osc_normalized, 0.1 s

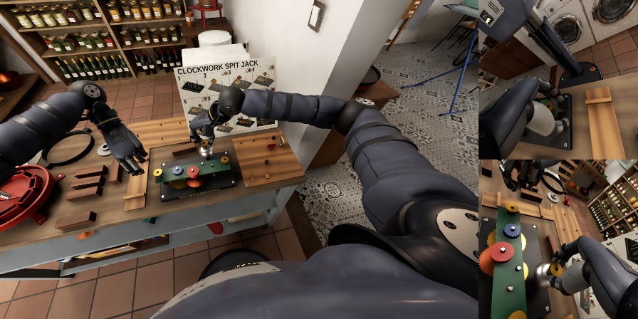R 537 -11 945, -1 4 -100, 63 78 3, 21, tips 14 28 124, 24 65 126, 6 65 125, -10 43 56, -22 42 51. L 494 219 952, 0 -1 -100, 93 37 -1, 34, tips 15 -22 124, 23 -71 126, 6 -71 125, -10 -40 66, -22 -40 59. Base. Camera 119 -21 1402, 55 -16 -82, -28 -96 0

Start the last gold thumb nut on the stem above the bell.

[-0.001, -0.002, -0.006, 0.005, -0.003, -0.279, 0.87, 0.000, 0.000, 0.000, 0.000, 0.000, 0.000, 0.000, 0.000, 0.000, 0.000, 0.000, 0.000, 0.000, 0.000, 0.000, 0.000, 0.000, 0.000, 0.000, 0.000, 0.000, 0.29, 0.000, 0.000, 0.000, 0.000, 0.000, 0.000, 0.000, 0.000, 0.000, 0.000, 0.000, 0.000, 0.000, 0.000, 0.000, 0.000, 0.000, 0.000]
